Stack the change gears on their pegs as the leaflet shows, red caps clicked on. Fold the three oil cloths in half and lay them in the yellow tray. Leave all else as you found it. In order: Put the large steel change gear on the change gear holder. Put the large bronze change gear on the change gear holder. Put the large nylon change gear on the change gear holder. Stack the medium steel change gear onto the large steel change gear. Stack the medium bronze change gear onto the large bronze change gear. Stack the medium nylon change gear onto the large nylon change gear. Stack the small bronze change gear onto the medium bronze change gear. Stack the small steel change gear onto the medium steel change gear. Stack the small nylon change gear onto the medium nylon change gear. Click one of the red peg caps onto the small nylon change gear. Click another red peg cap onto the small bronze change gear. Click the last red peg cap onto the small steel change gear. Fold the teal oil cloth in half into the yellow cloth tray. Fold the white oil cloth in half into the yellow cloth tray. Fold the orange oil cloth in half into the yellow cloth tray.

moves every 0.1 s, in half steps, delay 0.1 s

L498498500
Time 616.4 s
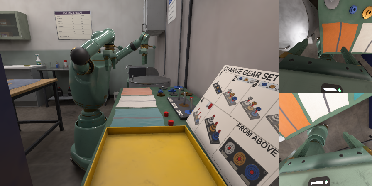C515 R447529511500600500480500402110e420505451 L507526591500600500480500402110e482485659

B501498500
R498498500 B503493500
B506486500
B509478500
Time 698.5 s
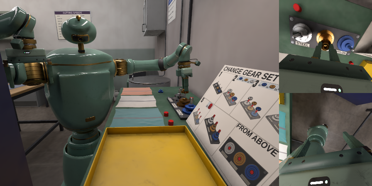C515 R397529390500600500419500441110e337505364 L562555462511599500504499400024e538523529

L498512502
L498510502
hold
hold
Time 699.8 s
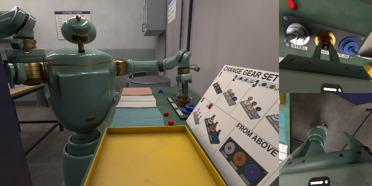C515 R397529390500600500419500441110e337505364 L562563462511599500504499400024e538525531

L498502502502500500514
L498500502
hold
hold
hold
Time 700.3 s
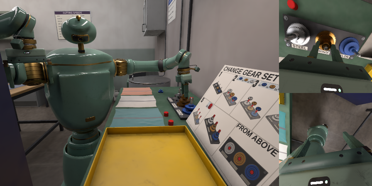C515 R397529390500600500419500441110e337505364 L562563462511599501504500400038e538525531

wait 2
L498466502
L501436508
L507440536
L514462569
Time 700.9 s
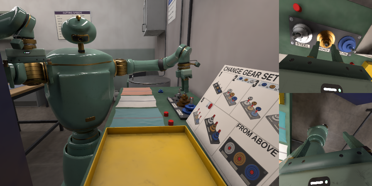C515 R397529389500600500419500441110e337505364 L563554465511599500504500400038e537523531

L520486593
L523498600500500502500
L523502602
L523502602
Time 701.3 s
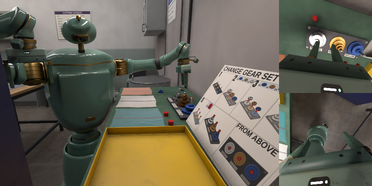C515 R397529390500600500419500441110e337505364 L568552485510599500504500400038e530522546

L523504604
L523504604
L523504602
L521504601e461506541
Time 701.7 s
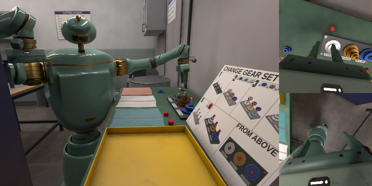C515 R397529390500600500419500441110e337505364 L573553507510599500504500400038e521521559

L521504603e465510535
L523504604e467510531
L523504602e472508524
L523504602e476512520
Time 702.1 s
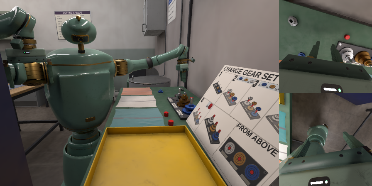C515 R397529390500600500419500441110e337505364 L578554529510599500504500400038e513523566

L523504602e485510513
L523506600e491510509
L520518593500500500500e491514507
L517530581e492518505
